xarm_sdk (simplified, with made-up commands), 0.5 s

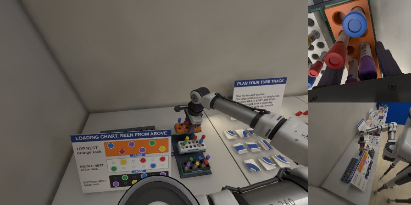R 634 -154 948, -1 1 -100, 98 21 0, 50. Base. Camera 253 8 1464, 74 7 -67, 9 -100 0
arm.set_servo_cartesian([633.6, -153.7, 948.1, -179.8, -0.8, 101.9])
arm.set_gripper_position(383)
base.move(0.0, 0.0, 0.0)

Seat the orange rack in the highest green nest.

arm.set_servo_cartesian([633.6, -154.0, 946.9, -179.8, -0.8, 101.9])
arm.set_gripper_position(483)
base.move(-0.2, -0.1, 0.0)
